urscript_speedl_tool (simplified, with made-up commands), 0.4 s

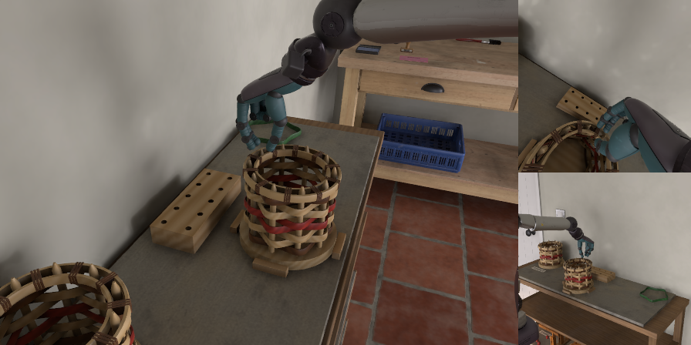R 6 324 637, 0 100 1, -90 0 44, 17, tips 15 28 124, 24 60 126, 6 59 126, -10 40 66, -21 39 60. Base. Camera 525, 1 52 86, 100 -1 0

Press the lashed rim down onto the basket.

speedl(in_tool([-0.001, 0.016, 0.000, 0.00, 0.00, 0.00]), a=5)
rq_move(254)
set_thumb([0.000, 0.016, 0.000])
set_index([0.000, -0.018, -0.002])
set_middle([0.000, -0.017, -0.002])
set_ring([0.000, 0.000, 0.000])
set_little([0.000, 0.000, 0.000])
set_base([0.000, 0.000, 0.000])
